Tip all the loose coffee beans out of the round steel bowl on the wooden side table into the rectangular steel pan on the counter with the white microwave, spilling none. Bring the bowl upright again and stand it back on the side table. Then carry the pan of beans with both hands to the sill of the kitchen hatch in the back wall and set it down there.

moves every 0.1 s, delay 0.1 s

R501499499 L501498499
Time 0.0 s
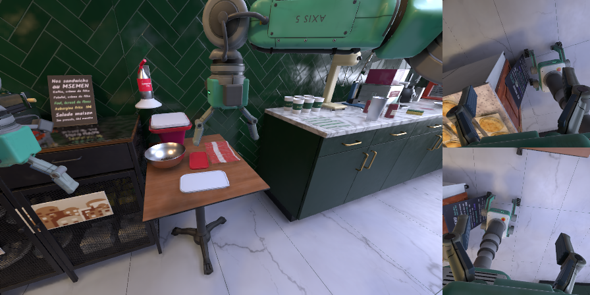C527 R504540336500600500597500524116e586492312 L409559311500600500597500525116e378481235 E486526

E510510
E536535
E569567
E597594
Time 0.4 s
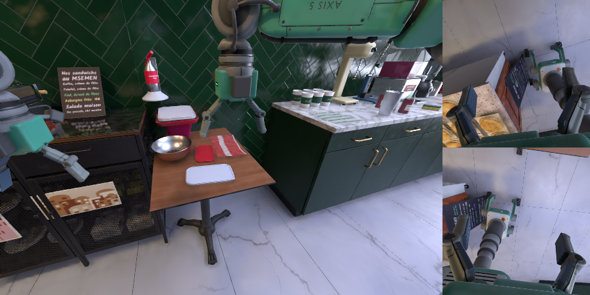C533 R516538336500600500599500514116e594490303 L419556321500600500599500514116e380479249 E492532

E607604
E595592
E565563
hold
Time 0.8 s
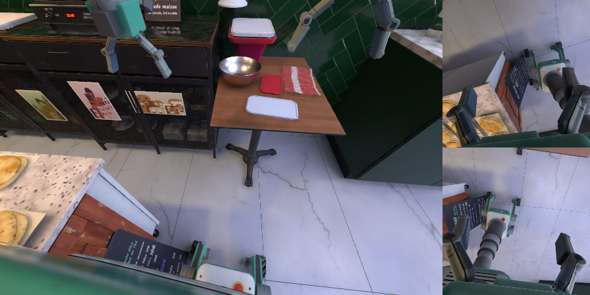C555 R556530325500600500597500474116e616482265 L461549350500600500597500474116e397471298 E515555

hold
hold
hold
hold
hold
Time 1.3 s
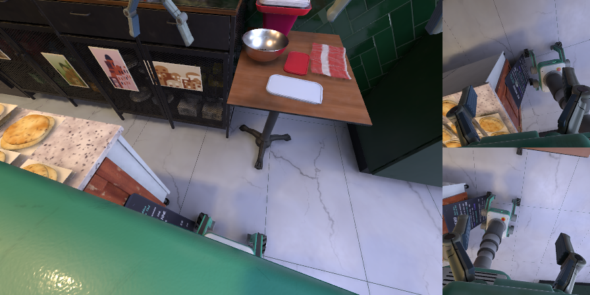C558 R561530323500600500595500470116e617481260 L467548352500600500595500470116e400470304 E518557

hold
B507496509
B519489525
B533481543
B544475556
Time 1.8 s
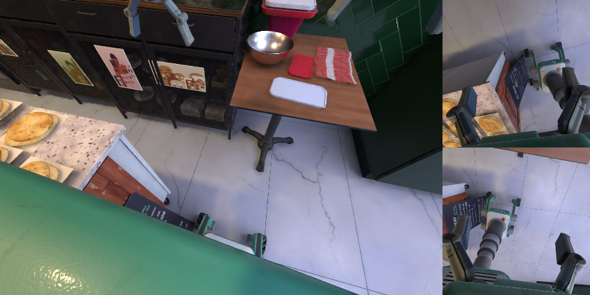C557 R561529323501600501595499470116e619481260 L468548352501600500595499470116e403470305 E518557

B550472563
L503498498 B550472563
B544476556
B534482543
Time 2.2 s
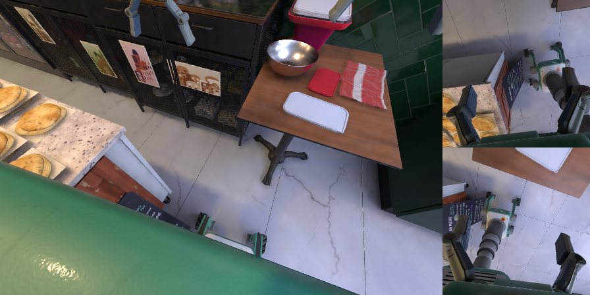C558 R561530323500600500595500470116e616481260 L467548352500600500595500470116e400470304 E518557

B520491526
B509497513
B510497516
B520492530
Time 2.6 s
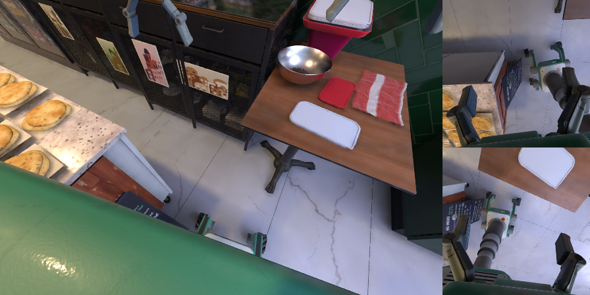C557 R560529323500600500595500470116e616481261 L466547352500600500595500470116e399471305 E518557

B533487547
B543483560
B550481569
B552481573
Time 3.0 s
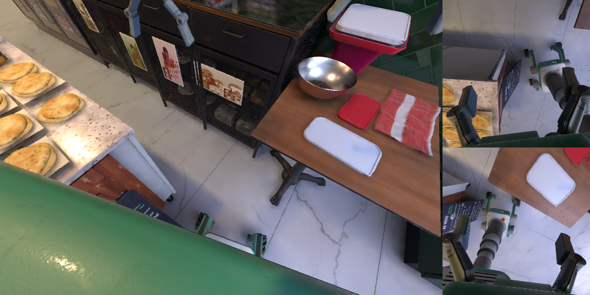C558 R561530323500600500595500469116e618481260 L467548352500600500595500470116e401470304 E518557

B552483573
B548485568
B542487559
B533489547
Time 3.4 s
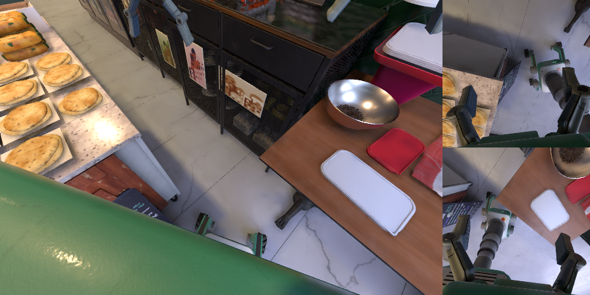C558 R561530323500600500595500470116e615481256 L467548352500600500595500470116e400470304 E518557

R497497497 B522492531
B509496514
hold
hold
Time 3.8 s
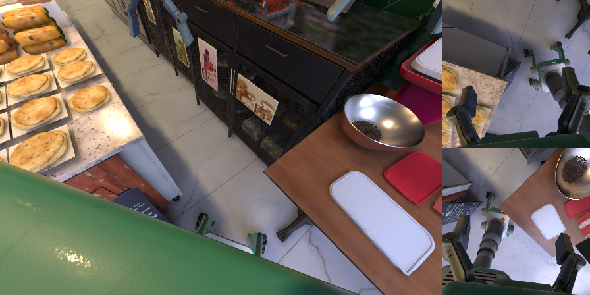C558 R561530323500600500595500470116e617481260 L467548352500600500595500470116e400470304 E518557

hold
hold
hold
hold
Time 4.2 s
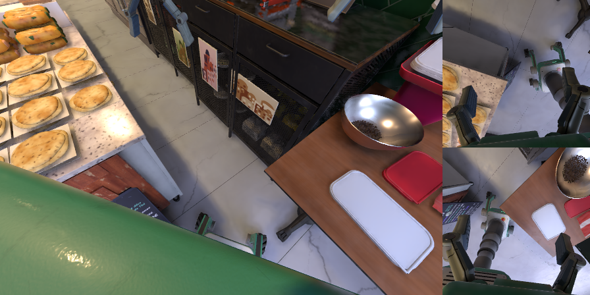C558 R561530323500600500595500470116e617481260 L467548352500600500595500470116e400470304 E518557

hold
R501499499
R503500502501502500500
R507502506503505499500
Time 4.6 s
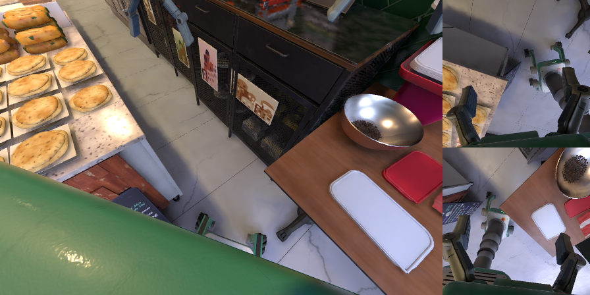C558 R561530324500600501595500469116e617481260 L467548352500600500595500470116e401470304 E518557

R512504510506508499500
R517506515509510499500
R522507520512513498500e510507498
R527508525514516498500e511509498
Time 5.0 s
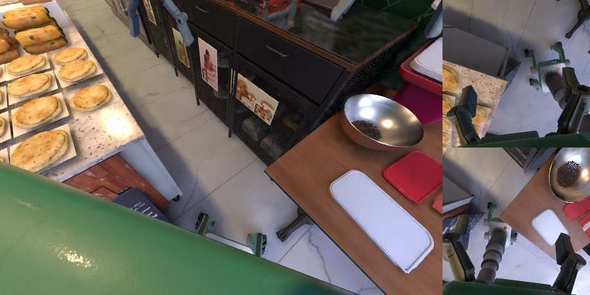C558 R567532330503599512590502456116e620482259 L467548352500600500595500470116e401470304 E518557

R531509528516518499500e512509497
R536508531519520499500e514509494
R540507532521521500500e516510493
R543507533523521501500e517511492
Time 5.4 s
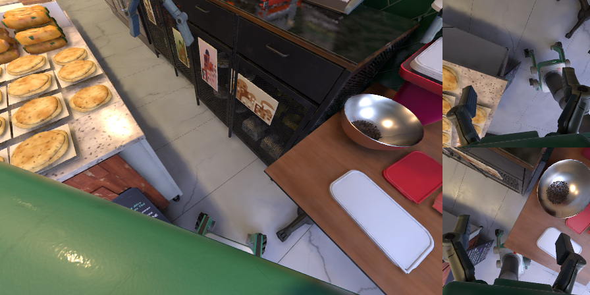C558 R579536341509595531577513438116e624485257 L467548352500600500595500470116e400470304 E518557

R545506533525520502500e518512491
R546505532527519504500
R546503529528517505500
R544502525528514507500
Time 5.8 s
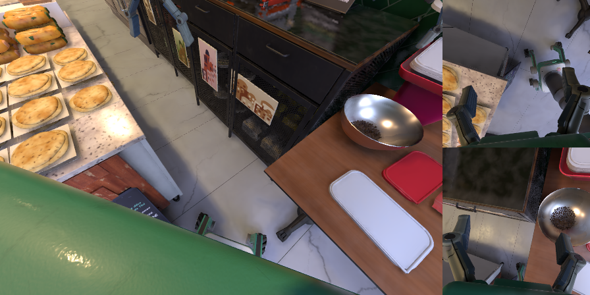C558 R599539357518577561554544428116e633491251 L467548352500600500595500470116e400470304 E518557

R540502521527511509500e519516486
R536504516526507510500e519516485
R529506511524503511500e519517483
R522507505522499513500e519518482
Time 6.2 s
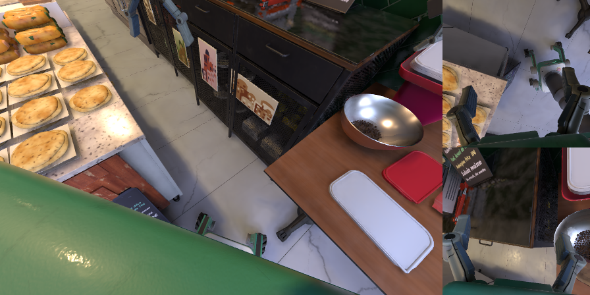C558 R612541364518557580540570441116e639496246 L467548352500600500595500470116e400471304 E518557

R518500501521495513500e517515479
R517486497520490510500e515508475
R516476492517485506500e513504472
R513477486513482504500e511501472
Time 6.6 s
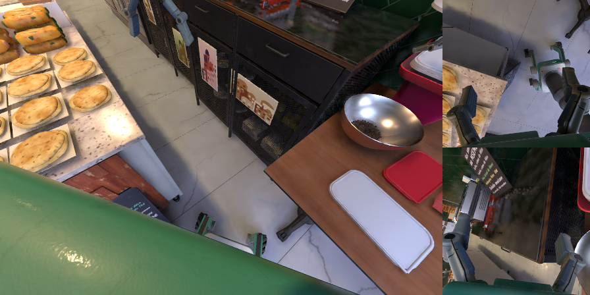C558 R620538364498531595531590471116e648501234 L467548352500600500595500470116e400470304 E518557

R511487479508481502500e509502473
R509498473501481501500
R509510468495482500500
R509518464491483500500e508507476
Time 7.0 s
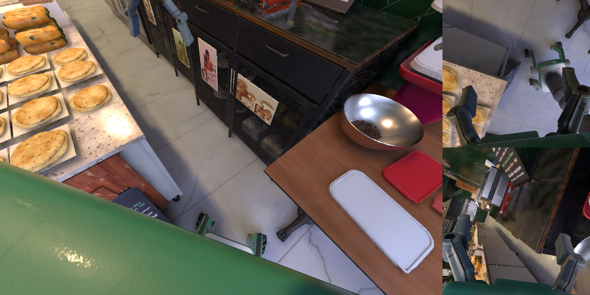C558 R625537354473528592535592482116e651501222 L467548352500600500595500470116e400470304 E518557

R511527461487485499500e508510478
R515533458484488498500e506509481
R517535458482491497500e505509481
R517536458481493497500e504508484
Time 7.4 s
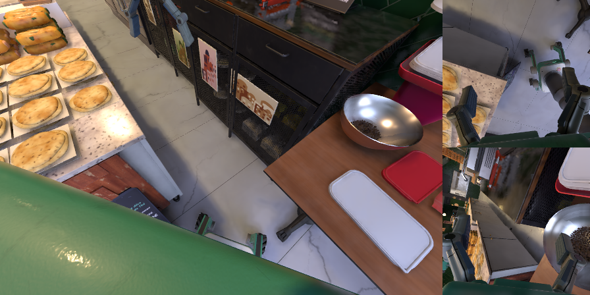C558 R630548340459543580540588473116e653504215 L467548352500600500595500470116e400470304 E518557

R518536459480495497500e503507487
R519533461481497496500e502505489
R518529464482499496500e502506491
R516524468484500496500e502505493
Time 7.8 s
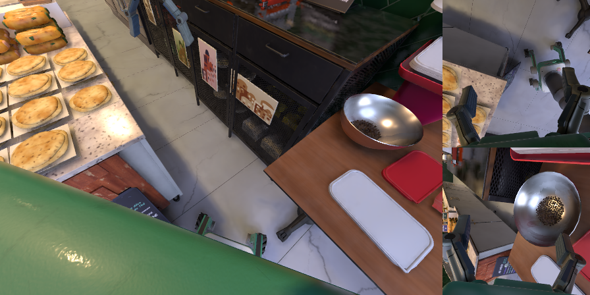C558 R639565322458567561546574451116e655509206 L467548352500600500595500470116e400471304 E518557

R514520473487500497500e501504495
R512515478489500497500e501503498
R508511483492500498500
R504505490495501499500
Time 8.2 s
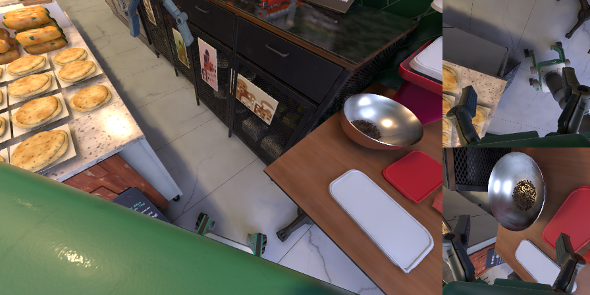C558 R645573312461577550548564440116e656511203 L467548352500600500595500470116e400471304 E518557

R501502495
R499499498499500499500
hold
hold
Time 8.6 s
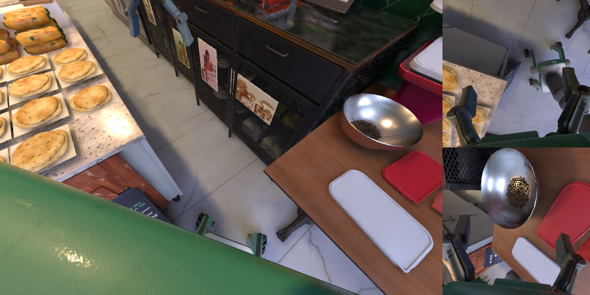C558 R645574311462579549548562438116e656510203 L467548352500600500595500470116e400471304 E518557

hold
hold
hold
R497496499
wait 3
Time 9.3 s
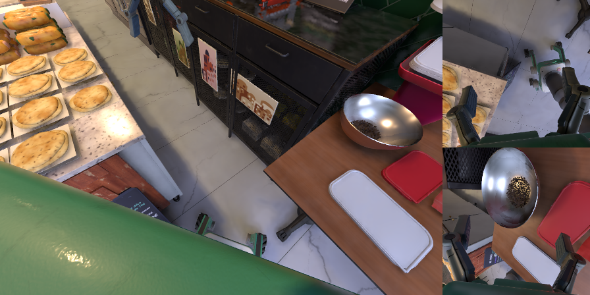C558 R645573311462579549549562438116e656510203 L467548352500600500595500470116e400471305 E518557

R499502500500500500460
R500508501500500500460
R501517503500500500460
R501524504
R501528504
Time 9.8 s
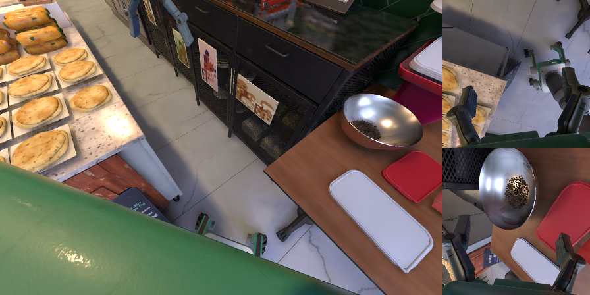C558 R645577312462579549549562438116e656511205 L467548352500600500595500470116e400471305 E518557

R501527504501501500460
R501520503501501500464
R500513502
R499504501500500499500
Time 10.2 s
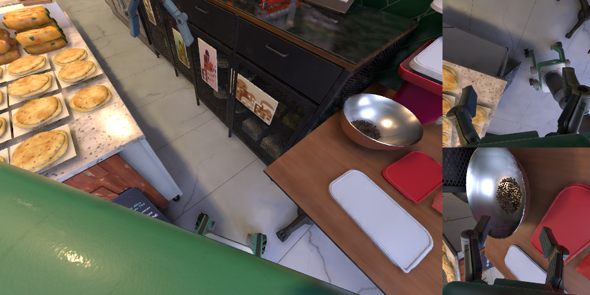C558 R646589314461578549548562438065e657514210 L467548352500600500595500470116e400471304 E518557

hold
R499498499
hold
hold
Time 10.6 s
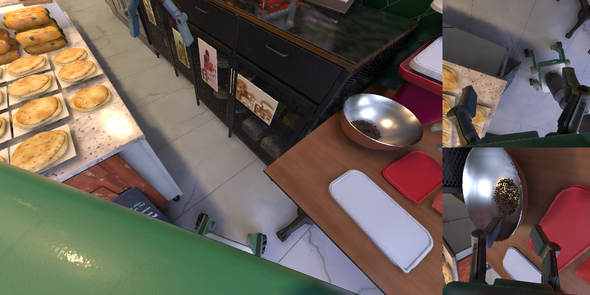C558 R646590314462578549548562438048e657514210 L467548352500600500595500470116e400471304 E518557

hold
R498500500
R497504502
R495511504
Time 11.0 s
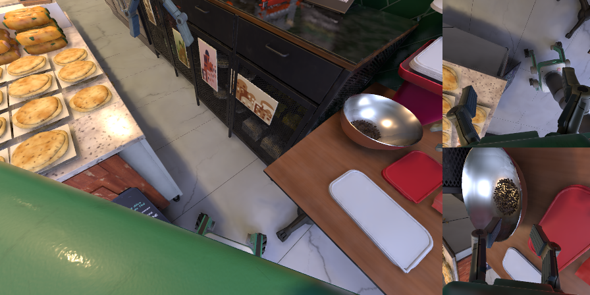C558 R646591315462578549548562438048e657514211 L467548352500600500595500470116e400471305 E518557

R493516507
R492521508
R491523509
R491522508
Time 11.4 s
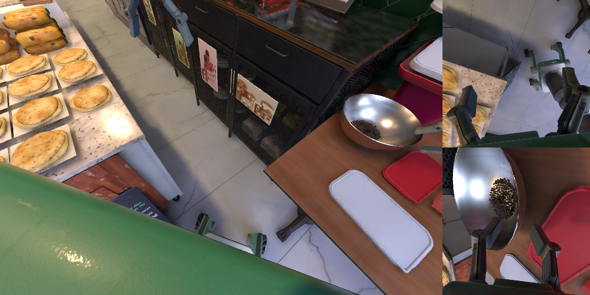C558 R644598318462578549548562438048e657515216 L467548352500600500595500470116e400471304 E518557

R492518507
R495513505
R496508503
hold
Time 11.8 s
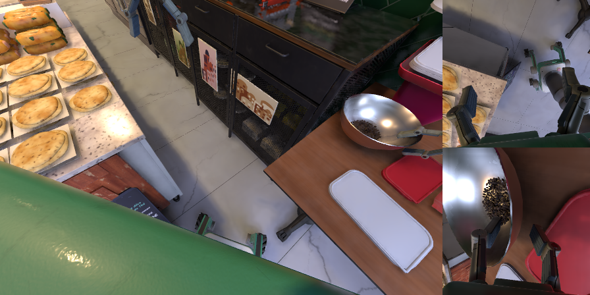C558 R641607321462578549548562438048e656519222 L467548352500600500595500470116e400471304 E518557

hold
R499498499
R499498499500500500460
R499498499500500500460
R499498499500500500460
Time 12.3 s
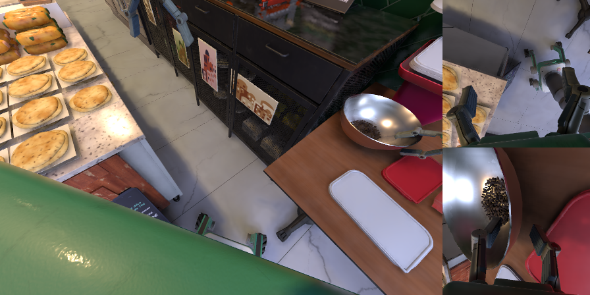C558 R641607321462578549548562438048e656519223 L467548352500600500595500470116e400471304 E518557

R499498499500500500460
R499498500500500500480
hold
hold
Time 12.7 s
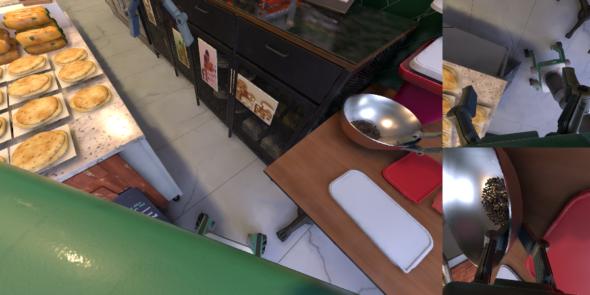C558 R641607321462578549548562438004e656519223 L467548352500600500595500470116e400471304 E518557

R499498499
hold
hold
R499494499
R499489498e501501496
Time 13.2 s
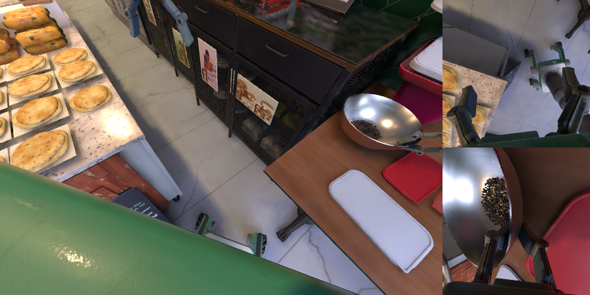C558 R641607321462579549548562438003e656519223 L467548352500600500595500470116e400471304 E518557

R496481497501499500500
R492475495501498500500
R485470489501496501500
R477469483501495501500
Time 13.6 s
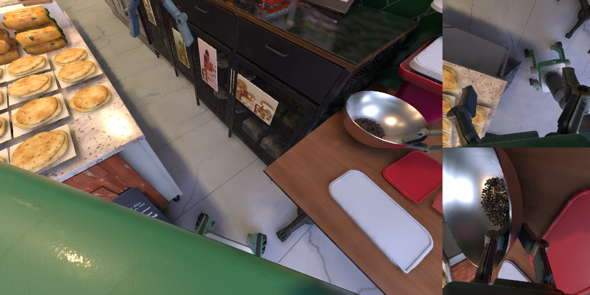C558 R640600319462579547550561438003e656515218 L467548352500600500595500470116e400471304 E518557

R470471477501493501500
R465473473501492501500
R463474471501491501500
R461475472501491501500
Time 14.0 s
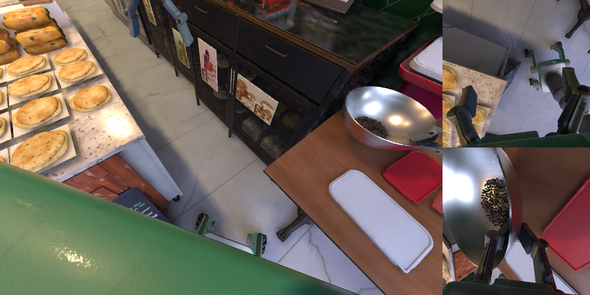C558 R628590310457579544555561444003e656510208 L467548352500600500595500470116e400471304 E518557

R460477476500490501500e499497484
R458479482500490501500
R456481492501490501500
R453483501501490501500
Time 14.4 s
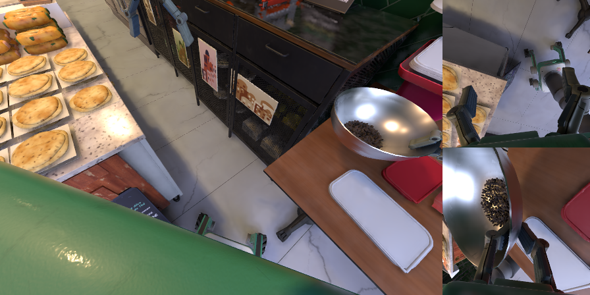C558 R612582301452579537563561452003e654506205 L467548352500600500595500470116e400471305 E518557

R451486508500490501500
R450486512500490501500
R450487513501490501500e490488538
R450487514501490502500
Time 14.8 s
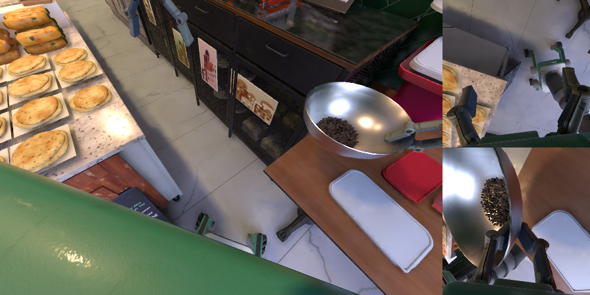C558 R593577305447580530569561461003e650497219 L467548352500600500595500470116e400471304 E518557

R450487513501490502500
R451486514501491502500
R455488512501492501500
R462489511501493501500
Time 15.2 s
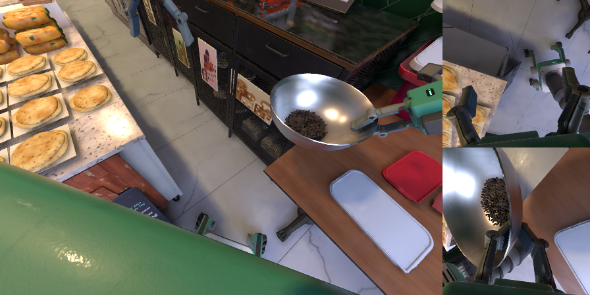C558 R573572310443579522574561470003e642491235 L467548352500600500595500470116e400470304 E518557

R472491508501494502500
R482494505501496502500
R491496501
hold
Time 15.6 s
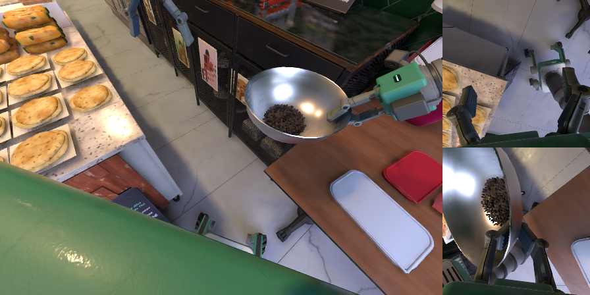C558 R563570313442579518575561476003e639490241 L467548352500600500595500470116e400470304 E518557

hold
R501498499501500502500
hold
hold
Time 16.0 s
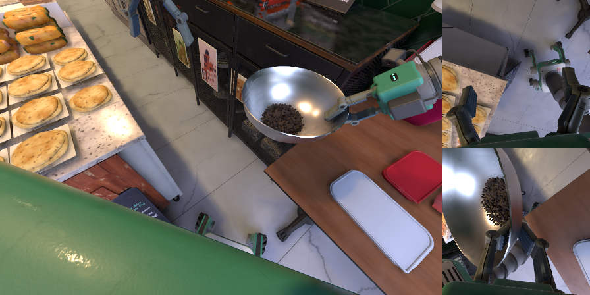C558 R563570313441579518575562477003e639490241 L467548352500600500595500470116e400470304 E518557

hold
hold
hold
R501498499
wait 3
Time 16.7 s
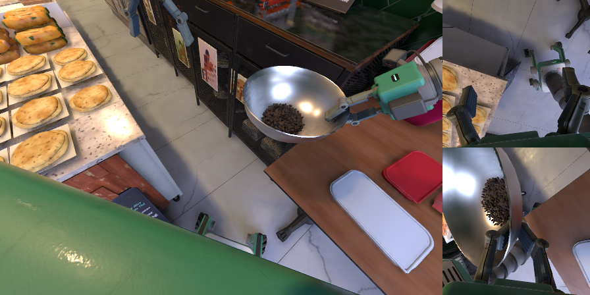C558 R563570313441578518575562477003e639490241 L467548352500600500595500470116e400470304 E518557

R499496499 L500497499
R499492499e502499501 L500493499e502496502
R500486499e502492501 L499487499e502489502
R500480498e502486501 L499481498e502482502
R500475498e502482500 L499476498e502479502
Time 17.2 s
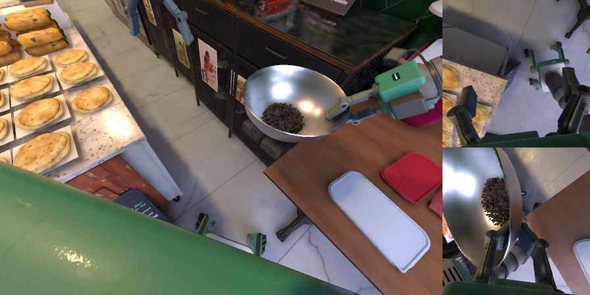C558 R563570313441578518575562477003e639490240 L467547352500600500595500470116e400470304 E518557

R499470499e502480499 L500471499e502478501
R500472499e502481500 L500473499e502478501
R500474499e502481501 L500475499e502479502
R500476499e502481501 L499476499e502479502
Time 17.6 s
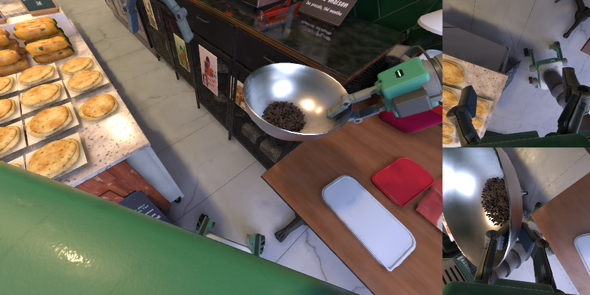C558 R563568313441579518575562477003e639490240 L467546352500600500595500470116e400470304 E518557

R499477499e501482502 L499477499e502479502
R499477498e502482502 L499478498e502479502
R500476498e502482502 L500477498e502479503
R500475499e502481501 L500476499e502479503
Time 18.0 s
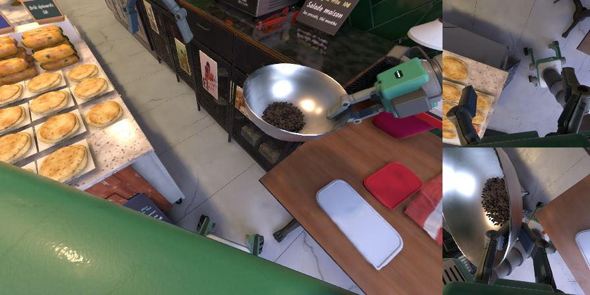C558 R563569313441579518575562477003e639490240 L467546352500600500595500470116e400470303 E518557

R500476499e502482502 L500477499e502479502
R499475499e502482501 L499476499e502479502
R499476499e502482501 L499477498e502479502
R500476499e502482501 L499477498e502479502
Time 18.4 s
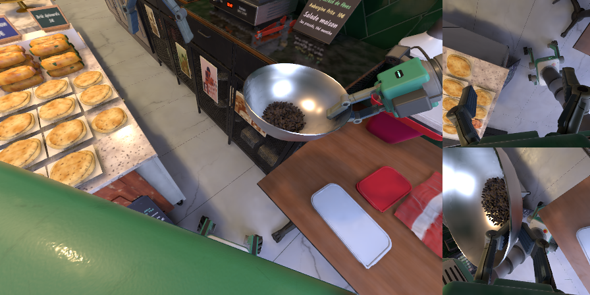C558 R563568313441578518575562477003e639490240 L467546352500600500595500470116e400470303 E518557

R500476498e502482501 L500477499e503479503
R500476498e502481501 L500477499e503479503
R499478498e501482502 L500479499e502479503
R499481499e502484504 L499482498e502481504
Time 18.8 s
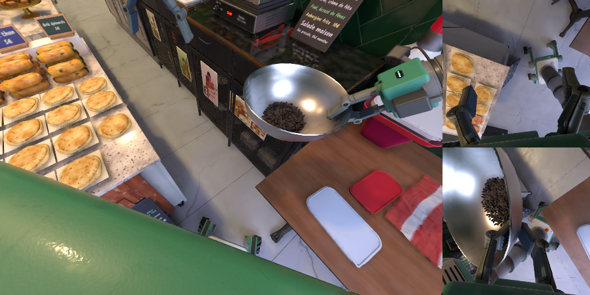C558 R563569313441578518575562477003e639490240 L467546352500600500595500470116e400470303 E518557

R500487499e502490504 L499488499e502486504
Re502498503
L500498499
hold
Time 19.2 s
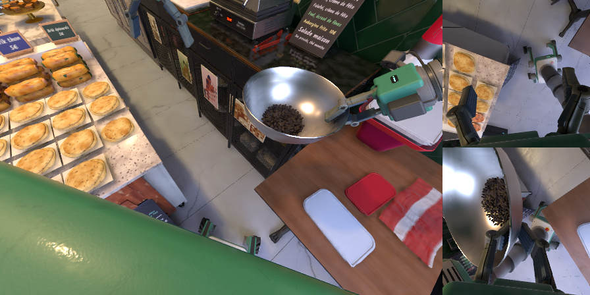C558 R563571313441579518575562477003e639491241 L467548352500600500595500470116e400471304 E518557

hold
hold
E502496
E514478
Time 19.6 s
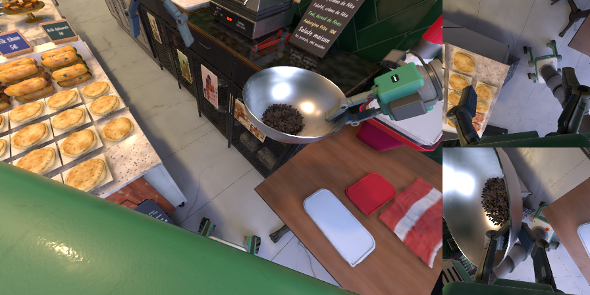C557 R563570313441578518575562477003e640491240 L467548352500600500595500470116e400470304 E518557

E534449
E553420
E562408
E555418
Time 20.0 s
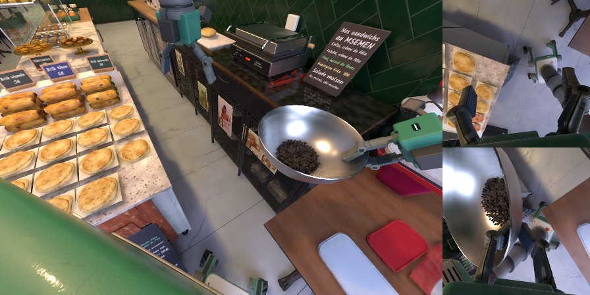C543 R576575298445578528570562464003e639496214 L488553353500600500589500454116e414475317 E528543

hold
hold
hold
hold
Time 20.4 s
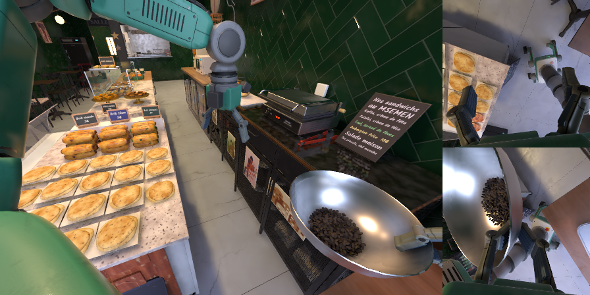C533 R583579288449578535565562456003e636499196 L503556353500600500582500443116e425479326 E535532

hold
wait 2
B502500502
B511501509
B527502522
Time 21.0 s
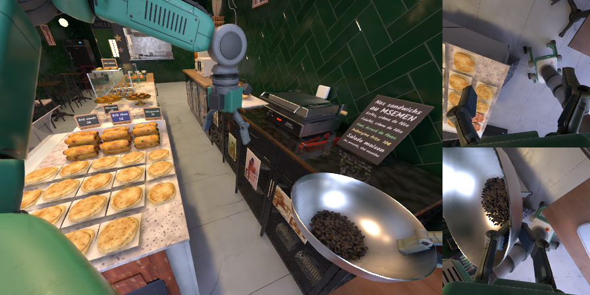C532 R584579288449578535565562456003e636499197 L503556353500600500582500443116e426479327 E535532

B542503534
B552504543
B555505545
B552505543
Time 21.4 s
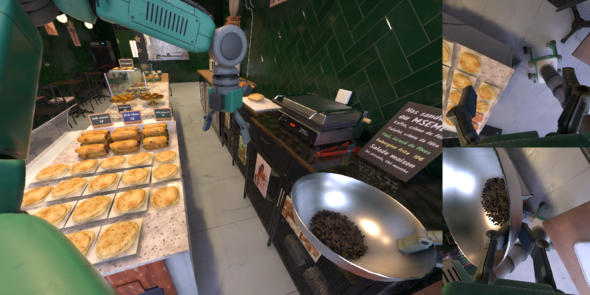C532 R584579288448578535565562456003e633500192 L503557354500600500582500443116e425479326 E535532

B542504534
B527502522
B512501510
B511501506
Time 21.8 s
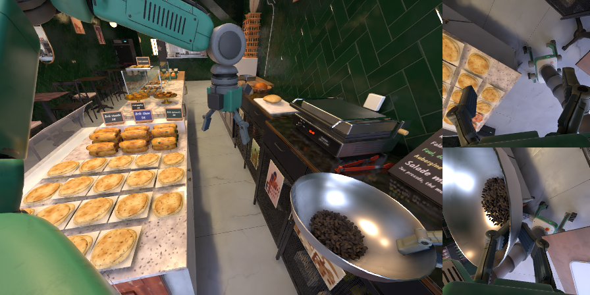C533 R583579287449579534565562455003e635499193 L503557352500600499582500443116e425479324 E535532

B524502510
B540503518
B552505523
R502501507 B559507526
